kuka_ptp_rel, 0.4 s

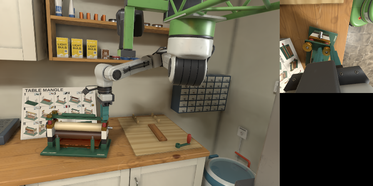R joints 17 95 -104 136 84 -77 -164, 628 256 1094, 0 0 -100, -97 -23 0, 24. Torso joints 573. Base. Camera -210 300 1423, 94 -25 -23, -24 -97 6

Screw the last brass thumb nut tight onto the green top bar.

PTP_REL {A1 0.49, A2 -2.58, A3 0.85, A4 -0.16, A5 -1.06, A6 -2.27, A7 43.37}
GRIP(18.3)
SET_torso({t1 3.4})
